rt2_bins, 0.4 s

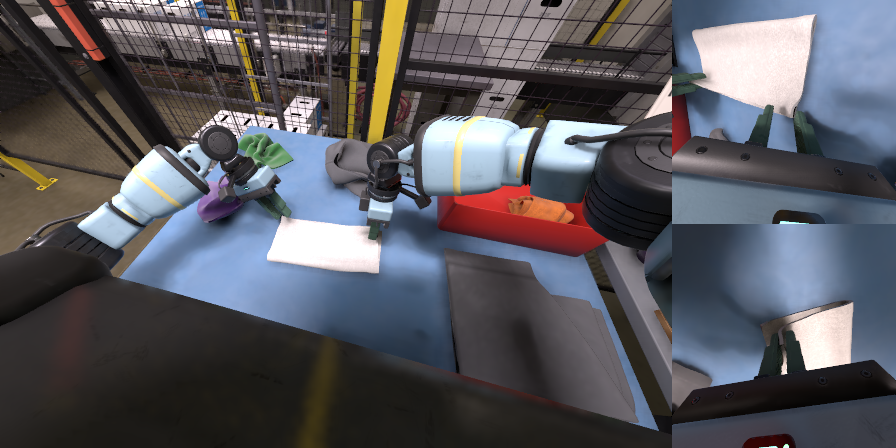R 509 5 27, -19 0 -98, -98 -6 19, 8. L 499 246 43, -9 -54 -84, 3 84 -54, 30. Base. Head 14 54. Camera 184 18 501, 56 14 -81, 25 -97 0

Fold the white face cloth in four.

0 132 128 131 128 109 128 193 126 138 140 150 130 138 172 128 128 128 128 128
